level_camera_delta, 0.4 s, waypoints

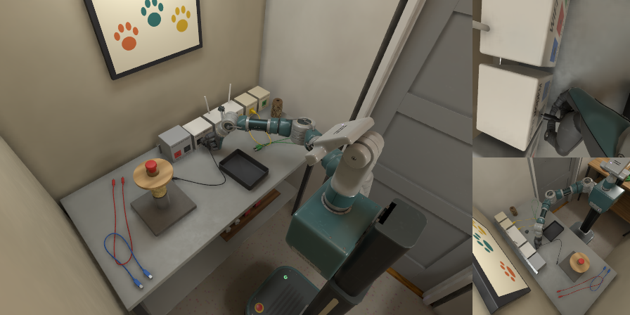R -153 922 958, -90 41 -15, 34 87 34, 1, tips 16 35 105, 19 57 108, 6 45 62, -10 43 56, -22 42 51. Base. Camera 961, 2 73 69, 100 -2 0

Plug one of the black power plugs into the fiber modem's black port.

R497499505505512505499t502511495i502488493m500500500r500500500l500500500 B500500500
